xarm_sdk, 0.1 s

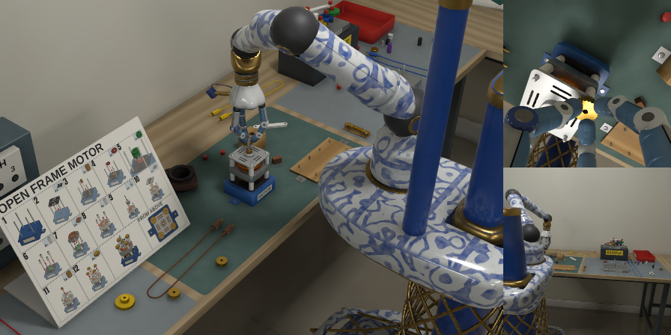R 458 73 141, -11 12 -99, -4 -99 -12, 14, tips 0 -14 146, 13 9 147, -14 8 147. Base. Camera -522 1297 1257, 49 -62 -61, -79 -62 0
arm.set_servo_cartesian([458.0, 72.6, 140.7, -173.2, 6.5, -1.6])
arm.set_gripper_position(87)
arm.move_thumb(0.0, -13.7, 146.0)
arm.move_index(13.3, 8.6, 147.4)
arm.move_middle(-14.2, 7.9, 147.4)
base.move(0.0, 0.0, 0.0)

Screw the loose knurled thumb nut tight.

arm.set_servo_cartesian([457.6, 74.0, 139.0, -173.2, 6.5, -1.7])
arm.set_gripper_position(0)
arm.move_thumb(0.0, -14.2, 146.8)
arm.move_index(10.1, 8.2, 146.3)
arm.move_middle(-10.4, 4.0, 145.4)
